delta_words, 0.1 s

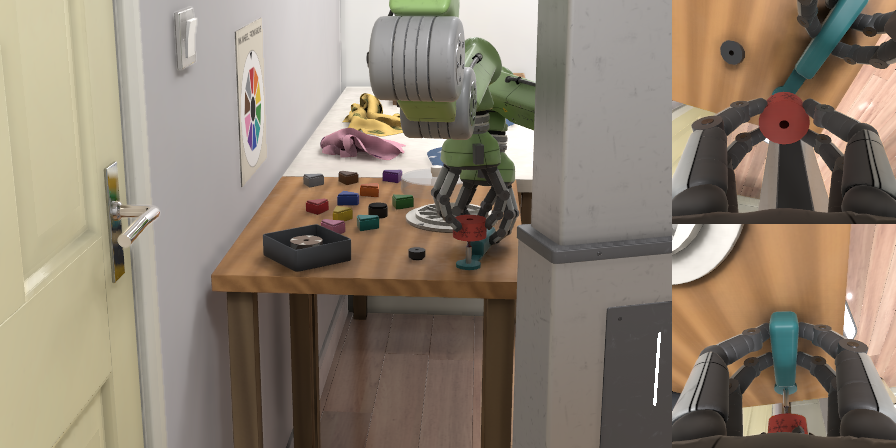R 251 570 1888, -7 98 -20, 94 0 -34, 20, tips 19 -18 146, 18 19 146, -18 19 145, -18 -18 145. L 212 508 1778, 0 100 0, 98 0 20, 35, tips 19 26 146, 18 -25 146, -18 -27 146, -18 26 146. Base. Camera 591, 0 28 96, 100 2 0

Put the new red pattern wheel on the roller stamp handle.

R right 0 tipaway 0 close 15t500532483i501454470m501453466r501546467 L down 12 away 1 close 15t500492498i500512497m500513497r500487497 B500500500
